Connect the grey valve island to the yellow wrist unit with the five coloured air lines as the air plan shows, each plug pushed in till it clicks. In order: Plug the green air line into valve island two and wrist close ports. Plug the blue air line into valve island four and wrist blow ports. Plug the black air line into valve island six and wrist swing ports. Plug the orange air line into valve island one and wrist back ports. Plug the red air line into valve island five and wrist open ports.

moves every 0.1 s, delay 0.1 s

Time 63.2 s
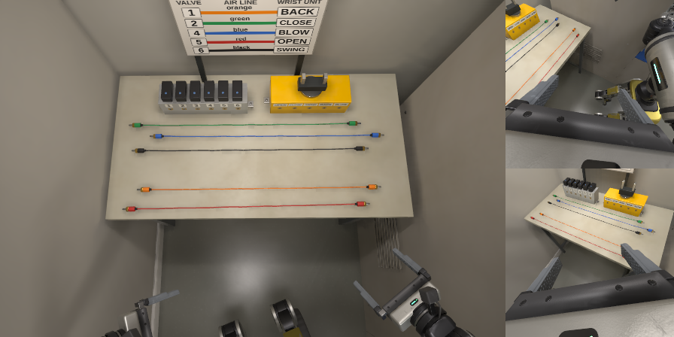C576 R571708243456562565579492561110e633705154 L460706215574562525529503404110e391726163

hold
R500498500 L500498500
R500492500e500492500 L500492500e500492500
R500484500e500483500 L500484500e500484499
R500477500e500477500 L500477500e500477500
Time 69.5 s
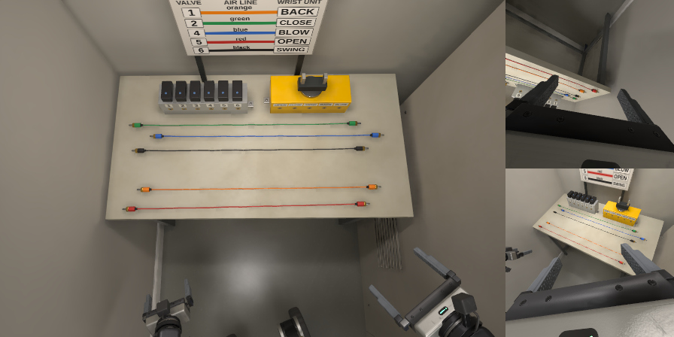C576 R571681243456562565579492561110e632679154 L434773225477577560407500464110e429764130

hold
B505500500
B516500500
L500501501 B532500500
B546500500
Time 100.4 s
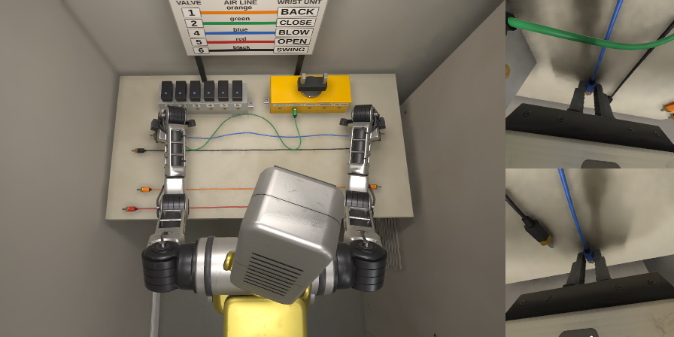C576 R615795359551586502495500600017e577756286 L410795358450586503495500400017e439758285

R487479502500482500500 L517478503500518500500
R486483502500481500500 L520482503500519500500
R485489502499481500500 L522488503500519500500
R484491503500481500500 L524492503499519500500
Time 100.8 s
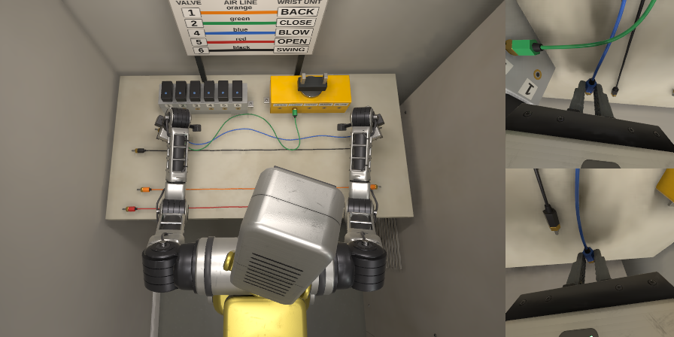C576 R609787360549586516469500595017e580758282 L418786359452586516469501405017e438760282

R483494503500480500500 L525495503499519500500
R482495503500480500500 L525497503500519500500
R482497503500481500500 L525498503500519500500e496503492
R482497502500481501500 L526497503500519500500
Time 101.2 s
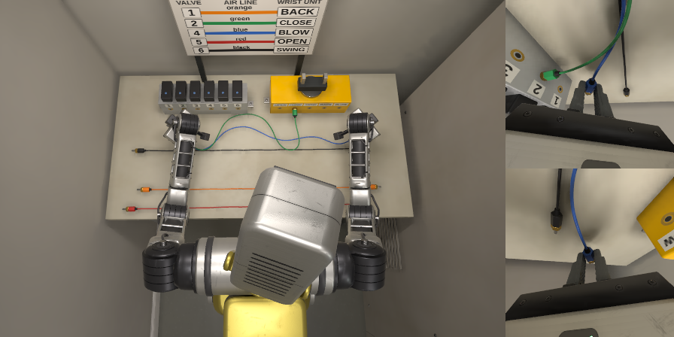C576 R602784361542586529443500582017e581760277 L428784360458586529443500418017e438762279

R481497502500481501500 L526497502500519499500
R481498502500481500500 L526497502500519499500
R481498502500481500500 L526498502500519500500
R481498502500481500500 L526498502500520500500
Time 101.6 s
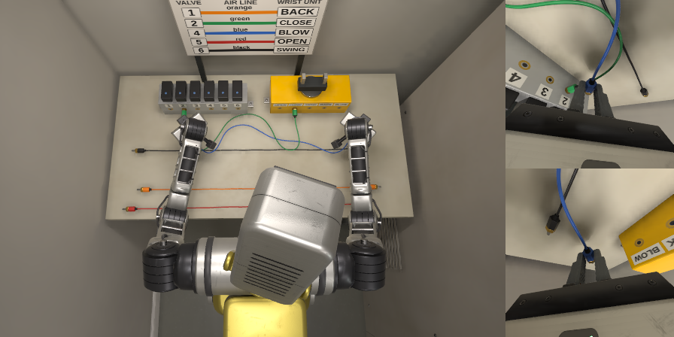C576 R593783362531586541420500560017e584761273 L441783361470586540420500440017e437763276

R481497502500481500500 L526497502500520500500
R481497501500480500500 L526497502500519500500
R481498502500480500500 L526498502500519500500
R482500502500481500500 L526499503500519499500
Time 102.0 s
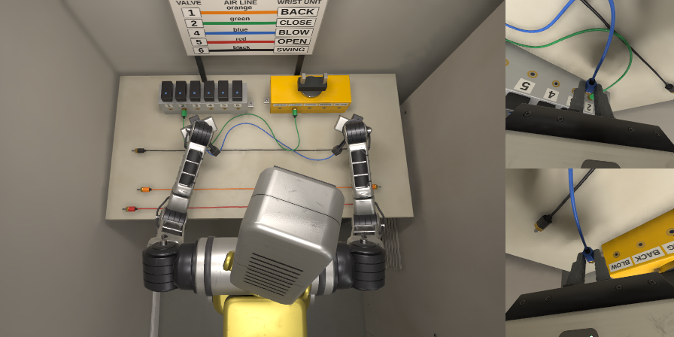C576 R585782362520586547407500538017e586761271 L451782362480586546408499462017e436763275

R483501503500481501500 L524501504500519499500
R484504505500481501500 L521504505500519500500
R488508507500484500500 L515509507500516500500
R493512509500487500500 L509513510500513500500
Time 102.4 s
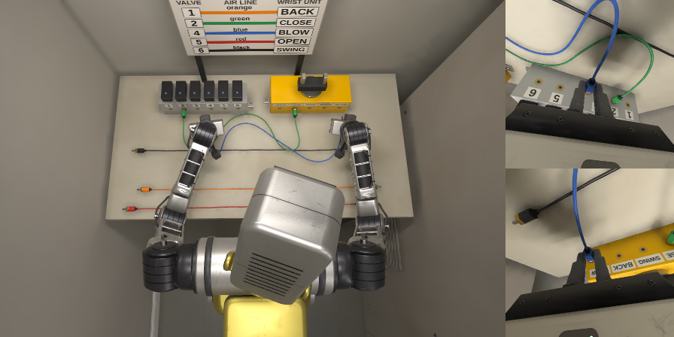C576 R578784365504586551400500508017e589760270 L461784364495586550400500491017e435763276

R497512510500492500500 L503512511500508499500
R499509510500496500500 L500508510500504499500
R500505508500498500500 L499504507
R501502506 L500502505
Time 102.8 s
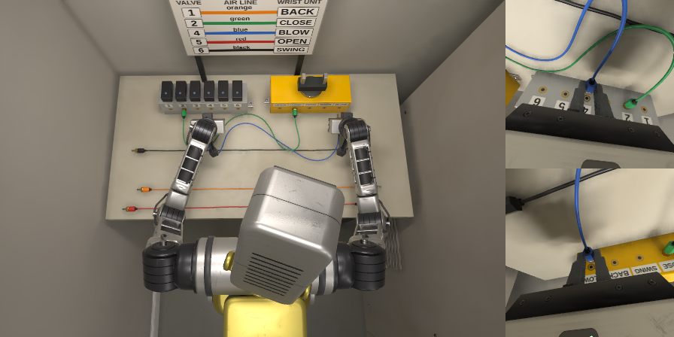C576 R577787368500586551400500500017e589760272 L462787368500587550400500499017e434762277

L500501503
hold
hold
hold
R502500503 L499501503500501500500
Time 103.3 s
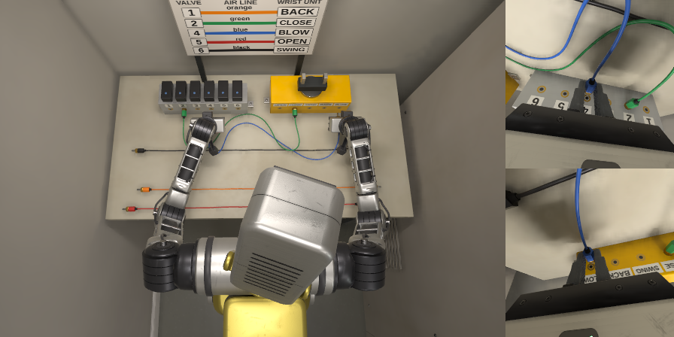C576 R577788369500586551400500500017e589759273 L462788369500587550400500499017e435761278

R505500507 L498501507
R505500510501500500500 L497501510
R503499510 L499500511
R500500509 L500500509
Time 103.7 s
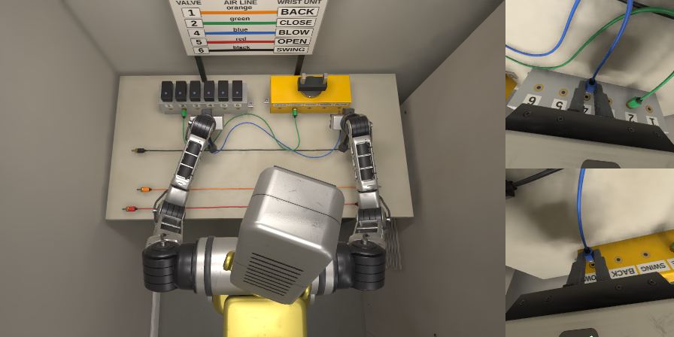C576 R579788372500586551400500500017e589758275 L461788372500587550400500500017e435761280

R500500508 L500500508
R500500508 L499500508
R500500509 L500499509
R500499510 L500500510
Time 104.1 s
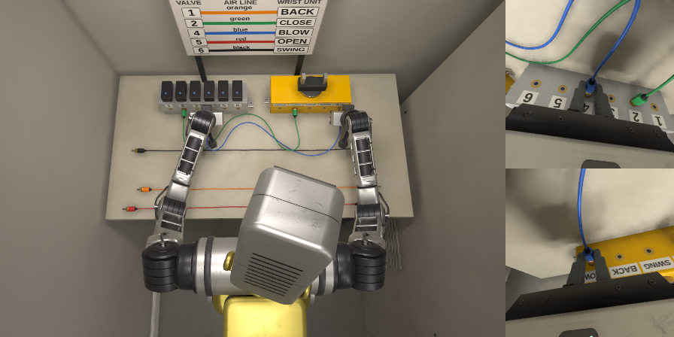C576 R579788376500586551400500500017e588757278 L461788376500587550400500500017e436759283

R500499512 L500500512500501500500
R500499513 L500500512
R500500514 L500500513
R500500513 L501501513
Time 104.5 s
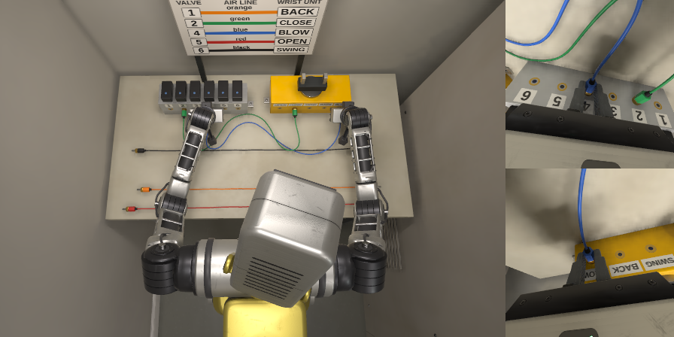C576 R579788379500587550400500500017e587755282 L461788378501588548400500501017e437757286

R500499509 L501500509
R500499506 L501500506
R500499502 L501500502
R500499499 L501500499
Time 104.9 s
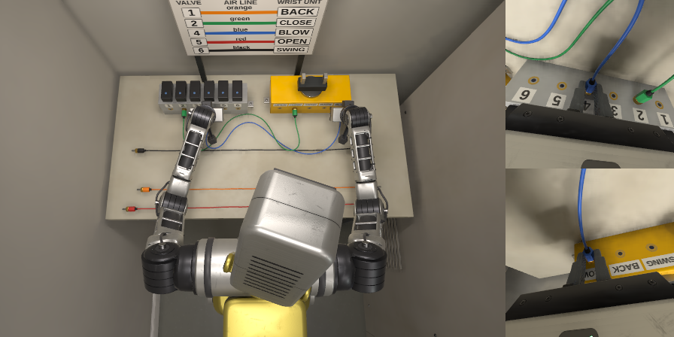C576 R579788379500587550400500500017e587756281 L461788378500587549400500501017e437757286

R500499497 L501500497
R500499497 L501500497
L501500497500500500500
hold
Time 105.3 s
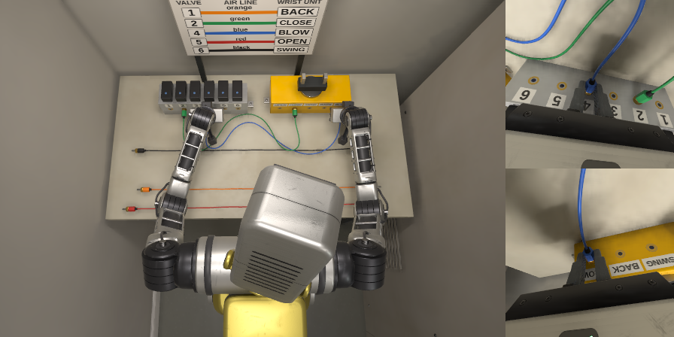C576 R579788379500586552400500500017e588756280 L461788378500586550400500501017e436758285

R500499497
R500499497500500500517 L501500497499500500517
hold
L500499498500500500500
hold
